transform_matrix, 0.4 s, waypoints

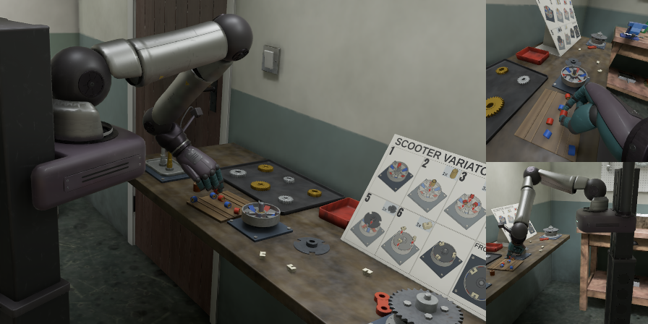R 520 12 62, 48 -11 -87, -22 -98 0, 1, tips 15 34 124, 16 57 125, 7 44 66, -10 40 58, -21 39 53. Base. Camera -611 -820 624, 79 52 -33, 57 -82 7
matrix: 0.848 -0.217 0.484 0.520 -0.188 -0.976 -0.110 0.012 0.496 0.002 -0.868 0.062; gripper: 0.001; thumb: 0.015 0.034 0.124; index: 0.016 0.057 0.125; middle: 0.007 0.044 0.066; ring: -0.010 0.040 0.058; little: -0.021 0.039 0.053
base: 0.000 0.000 0.000

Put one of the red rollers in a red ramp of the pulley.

matrix: 0.819 -0.480 0.313 0.507 -0.448 -0.877 -0.173 -0.042 0.358 0.002 -0.934 0.094; gripper: 0.000; thumb: 0.016 0.045 0.121; index: 0.018 0.047 0.122; middle: 0.007 0.045 0.063; ring: -0.011 0.042 0.057; little: -0.021 0.040 0.052
